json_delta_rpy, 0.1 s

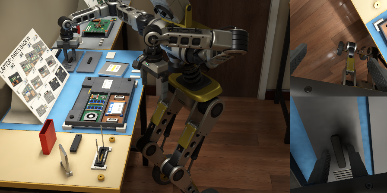R 338 -546 23, 0 0 -100, -75 67 0, 32. L 381 302 270, 0 0 -100, 0 -100 0, 110. Base. Camera 1093 1319 1054, -46 -70 -55, -82 57 -3

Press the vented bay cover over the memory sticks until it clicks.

{"right": {"grip": 0.00}}
